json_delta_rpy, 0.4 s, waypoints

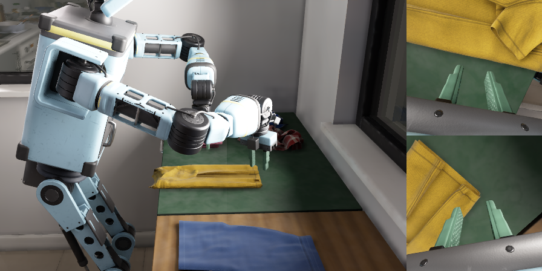R 568 -121 889, 8 8 -99, 79 -61 2, 37. L 383 43 887, 0 -10 -100, -100 -1 0, 34. Base. Camera 333 -1433 1533, 3 92 -38, 100 -4 0

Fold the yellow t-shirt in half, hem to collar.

{"right": {"position": {"x": 1.8, "y": -4.9, "z": -5.6}, "rotation": {"roll": 1.9, "pitch": 0.5, "yaw": 19.1}, "grip": 0.35}, "left": {"position": {"x": 81.0, "y": 5.9, "z": 4.3}, "rotation": {"roll": -2.1, "pitch": -0.1, "yaw": 0.0}}}
